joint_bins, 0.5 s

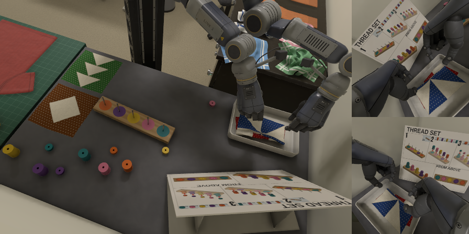R joints 103 -60 -99 55 -68 -38 59, 538 220 141, 11 49 -86, 93 -36 -8, 14, tips 15 26 124, 16 67 125, 6 44 74, -10 40 66, -21 39 59. L joints 22 51 -3 44 34 -87 -68, 606 304 140, -11 2 -99, -63 77 8, 14, tips 15 -26 124, 15 -68 125, 6 -44 74, -10 -40 66, -21 -39 59. Torso joints 717. Base. Camera 771 -223 740, -43 24 -87, 34 94 9

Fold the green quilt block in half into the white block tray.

129 128 127 126 126 128 130 38 128 128 128 128 128 128 128 128 128 128 128 128 128 128 128 128 129 128 126 128 129 127 38 128 128 128 128 128 128 128 128 128 128 128 128 128 128 128 128 81 115 86
